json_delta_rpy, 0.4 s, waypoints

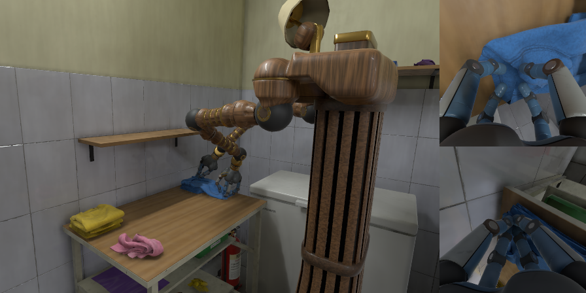R 859 -303 67, 59 18 -79, -72 55 -42, 1, tips 0 -10 182, 11 -1 183, -4 11 184, -11 -2 184. L 589 -240 26, 36 -5 -93, 75 61 26, 42, tips 0 31 179, 30 0 178, 0 -30 179, -31 0 179. Base. Camera -273 1060 592, 57 -81 -17, -81 -58 3

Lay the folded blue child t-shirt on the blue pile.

{"right": {"position": {"x": -0.1, "y": 0.2, "z": -1.4}, "rotation": {"roll": -0.1, "pitch": 0.1, "yaw": 0.0}, "thumb": {"thumb_x": 0.0, "thumb_y": 14.3, "thumb_z": -7.7}, "index": {"index_x": -19.0, "index_y": 1.0, "index_z": -10.5}, "middle": {"middle_x": 4.2, "middle_y": -20.7, "middle_z": -11.0}, "ring": {"ring_x": 22.3, "ring_y": 1.8, "ring_z": -11.0}}, "left": {"position": {"x": -5.8, "y": 2.2, "z": -0.6}, "thumb": {"thumb_x": 0.0, "thumb_y": 0.1, "thumb_z": 0.0}, "index": {"index_x": 0.7, "index_y": 0.2, "index_z": 0.6}, "middle": {"middle_x": 0.2, "middle_y": -0.1, "middle_z": 0.1}, "ring": {"ring_x": -0.1, "ring_y": 0.0, "ring_z": 0.0}}}
